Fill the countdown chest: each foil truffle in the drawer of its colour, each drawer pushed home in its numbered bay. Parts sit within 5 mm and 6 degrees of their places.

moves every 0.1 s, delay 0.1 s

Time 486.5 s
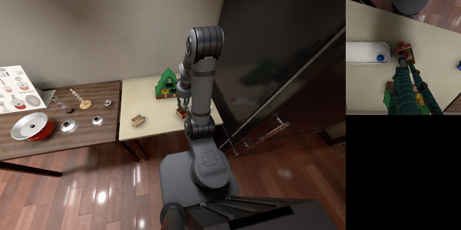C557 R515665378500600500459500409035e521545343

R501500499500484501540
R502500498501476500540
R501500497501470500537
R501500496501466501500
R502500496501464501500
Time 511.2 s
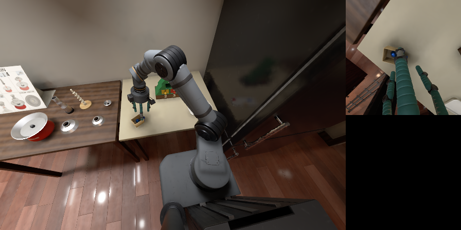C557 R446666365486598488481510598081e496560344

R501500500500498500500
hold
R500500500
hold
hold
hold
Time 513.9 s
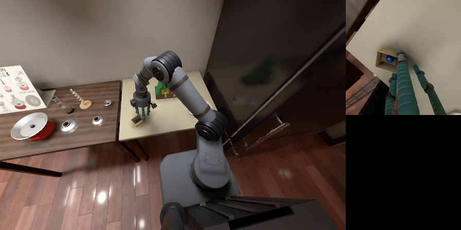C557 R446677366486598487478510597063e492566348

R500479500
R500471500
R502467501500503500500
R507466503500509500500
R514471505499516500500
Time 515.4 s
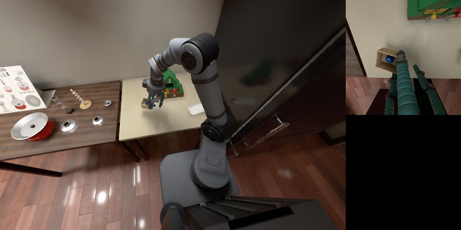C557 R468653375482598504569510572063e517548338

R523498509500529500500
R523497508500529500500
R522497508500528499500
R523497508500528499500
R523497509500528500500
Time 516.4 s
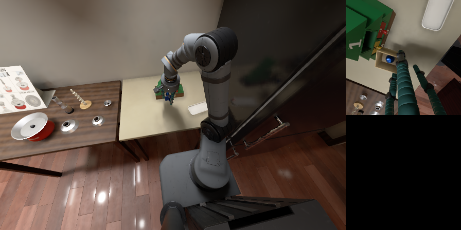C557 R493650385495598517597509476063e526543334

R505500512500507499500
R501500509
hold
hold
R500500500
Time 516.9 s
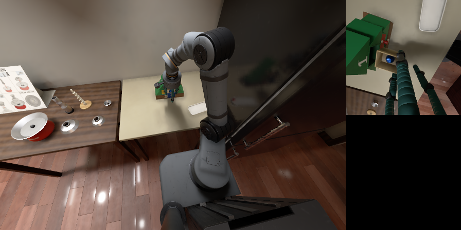C557 R495650390498598517593508464063e525544337

hold
hold
hold
hold
hold
R500499504501501501500
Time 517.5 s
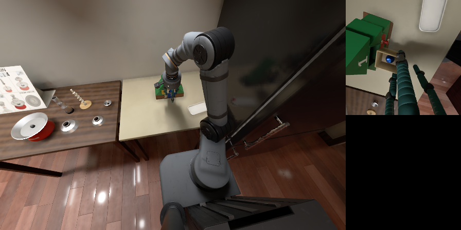C557 R495650390498598518593509464063e525544337

R499498509501502501500
R499498511
R498500510
R498500512
R498499514
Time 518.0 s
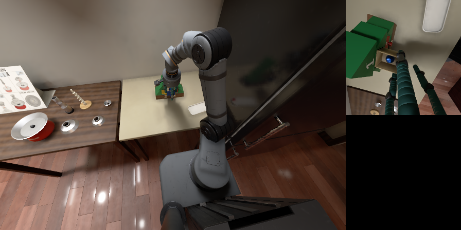C557 R495650394497598518592509463063e525545339

R498500517
R498500519
R498500518
R498500516
R499500509
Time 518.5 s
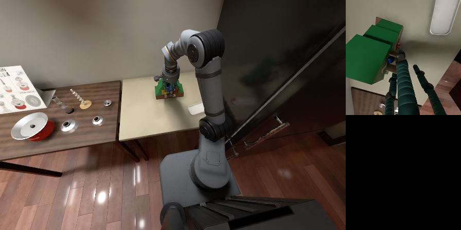C557 R493649403497598518592509463063e522548345

hold
hold
R501500500500500500510
hold
hold
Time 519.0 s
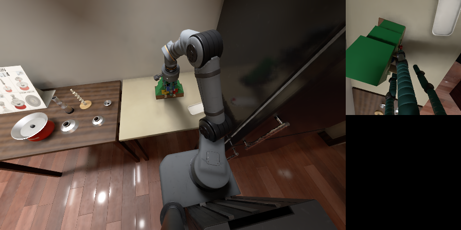C557 R493650404497598518592510463066e522549346

hold
R500500498
R501500490
R502501482501500501500
R502506484506500501500
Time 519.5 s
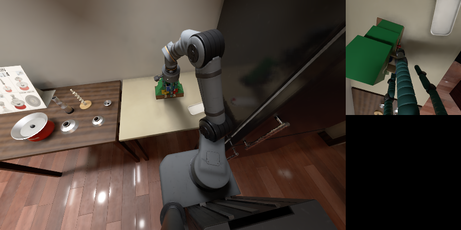C557 R494650402497598519592510463073e523548344

R502509490509500501500
R500507496506499501500
hold
hold
hold
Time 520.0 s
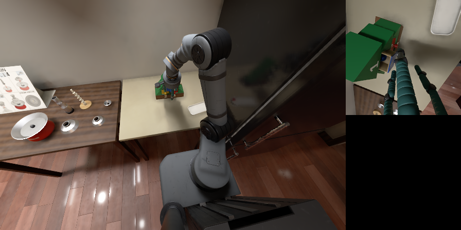C557 R494652398495596528592515465073e524545339

R500500499500500500460
R500500500500500500460
R500500500500500500460
R500500500500500500460
R500500500500500499460
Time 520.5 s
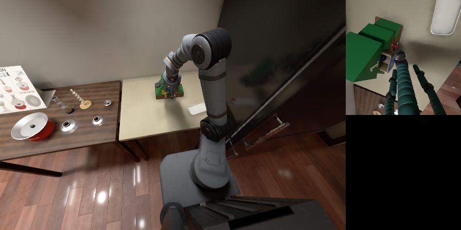C557 R494652398495596528592515465059e524545339

R500500500500500499460
R499500500500500500462
hold
hold
hold
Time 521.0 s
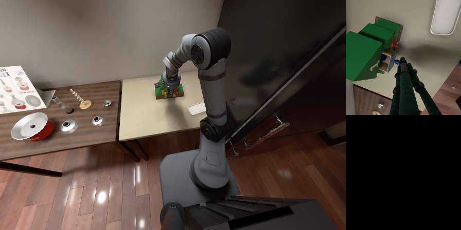C557 R494652398496596528593514465014e524545339

hold
hold
R500500501
R500500506
R499500511
R498500514
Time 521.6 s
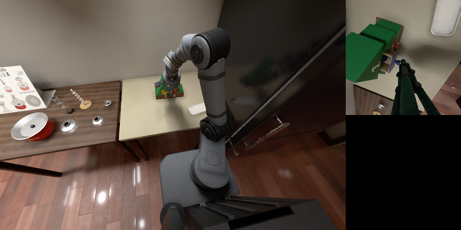C557 R494652400496596528592514465005e524546340

R498500515
R499500513
R499499511
R499500508
R499500507
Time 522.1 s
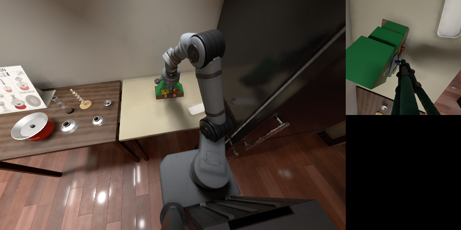C557 R493652406496596527592514465004e522548344

hold
hold
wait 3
R500500502500501500500
hold
hold
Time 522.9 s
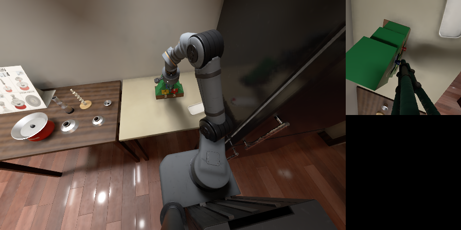C557 R493652407496596527592514464004e522549345

hold
R502499491501500500540
R503498480501500500540
R504496467500500500540
R505493460500500500540
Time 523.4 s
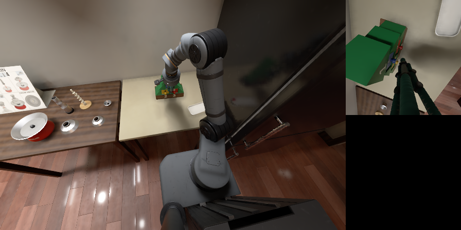C557 R494652401496596528592515464017e523547342

R506492458499500500540
R506492460499500500540
R504494468499500500536
R502496479
R501499489
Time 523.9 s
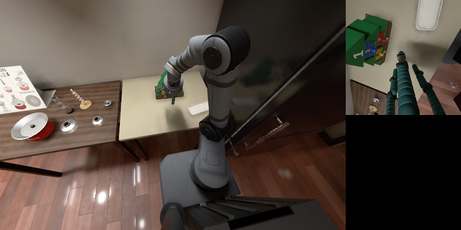C557 R496647382495596529592515464062e530540327

hold
hold
hold
hold
hold
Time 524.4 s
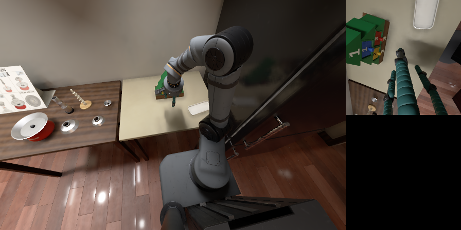C557 R497647380495596528592515464075e530539325

hold
hold
hold
hold
hold
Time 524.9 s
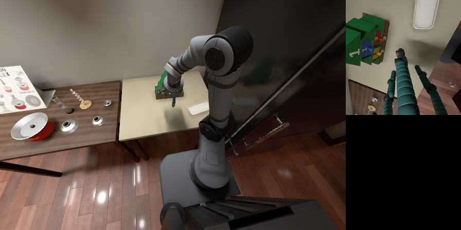C557 R497647380495596528592515464075e530539325

hold
hold
hold
hold
hold
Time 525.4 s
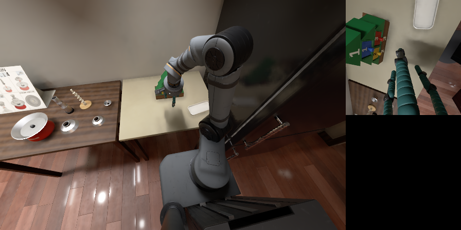C557 R497647380495596528592515464075e530539325

done
